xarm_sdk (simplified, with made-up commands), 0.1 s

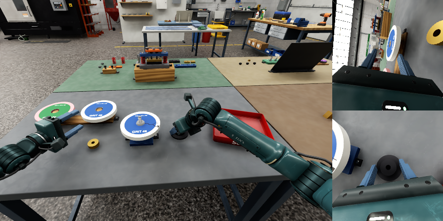R 572 -95 885, 51 28 -81, 49 -87 0, 62. L 585 302 946, 90 -43 -12, -10 5 -99, 58. Base. Head -4 36. Camera 117 -6 1315, 81 -6 -59, -7 -100 0
right.set_servo_cartesian([572.0, -95.0, 885.2, 179.9, -36.0, 29.1])
right.set_gripper_position(482)
left.set_servo_cartesian([585.0, 301.8, 945.7, -96.8, 0.2, -115.6])
left.set_gripper_position(448)
base.move(0.0, 0.0, 0.0)
head.move(-4.2, 36.0)

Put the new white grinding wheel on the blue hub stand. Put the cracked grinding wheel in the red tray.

right.set_servo_cartesian([571.0, -94.9, 896.2, 179.9, -35.9, 29.1])
left.set_servo_cartesian([585.0, 301.9, 945.8, -96.8, 0.2, -115.6])
head.move(-4.3, 35.9)
